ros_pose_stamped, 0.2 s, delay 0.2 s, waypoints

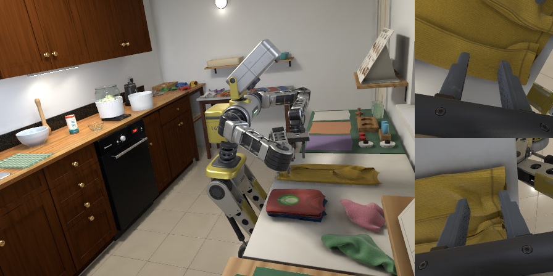R 238 -62 842, 1 23 -97, -100 2 -1, 36. L 297 48 871, 6 -29 -96, -98 -19 0, 36. Base. Camera 479 -1436 1501, -39 87 -31, 92 36 -14
right_pose: {position: {x: 0.2382, y: -0.0620, z: 0.8418}, orientation: {x: -0.697, y: 0.707, z: 0.079, w: 0.087}}
right_gripper: {position: 0.0363}
left_pose: {position: {x: 0.2972, y: 0.0476, z: 0.8712}, orientation: {x: 0.761, y: -0.631, z: 0.116, w: 0.094}}
left_gripper: {position: 0.0356}
base: {forward: 0.0000, left: 0.0000, turn_left: 0.000}

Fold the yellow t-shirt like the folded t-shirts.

right_pose: {position: {x: 0.2387, y: -0.0621, z: 0.8421}, orientation: {x: -0.697, y: 0.707, z: 0.079, w: 0.087}}
left_pose: {position: {x: 0.2610, y: 0.0442, z: 0.8512}, orientation: {x: 0.738, y: -0.659, z: 0.109, w: 0.101}}
base: {forward: -0.0002, left: -0.0001, turn_left: 0.000}
